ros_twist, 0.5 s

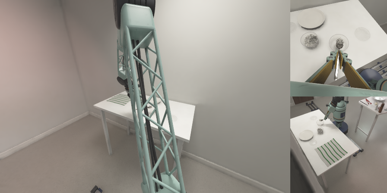R 440 -587 1020, -26 -43 -86, -86 51 0, 6. Base. Camera 25 129 1474, 45 -80 -39, -87 -49 0

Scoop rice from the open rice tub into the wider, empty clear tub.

twist: {linear: {x: -0.014, y: -0.012, z: 0.009}, angular: {x: 0.31, y: -0.17, z: 0.00}}
gripper: {position: 0.000}
cmd_vel: {linear: {x: 0.000, y: 0.000}, angular: {z: 0.000}}
